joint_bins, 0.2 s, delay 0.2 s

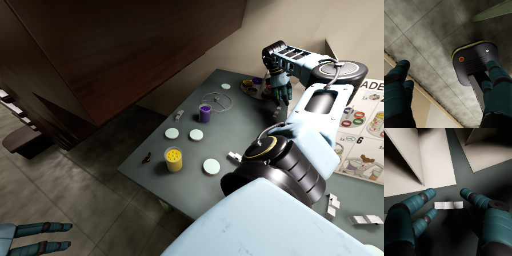R joints 32 105 -46 58 -98 108 42, 148 -741 79, -55 -5 -83, -7 100 -2, 36, tips 19 -26 131, 19 26 131, -19 25 131, -19 -26 131. L joints 87 58 -78 129 -85 98 -39, 364 178 50, 0 0 -100, -34 -94 0, 112, tips 19 66 131, 19 -66 131, -19 -66 131, -19 66 131. Torso joints 518. Base. Head -47 46. Camera 107 -61 439, 47 -51 -72, -73 -68 0

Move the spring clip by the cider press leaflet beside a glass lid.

128 128 128 128 128 128 128 80 128 128 128 128 128 128 128 128 128 128 128 128 128 128 128 128 128 128 128 255 128 128 128 128 128 128 128 128 128 128 128 128 128 128 128 128 128 128
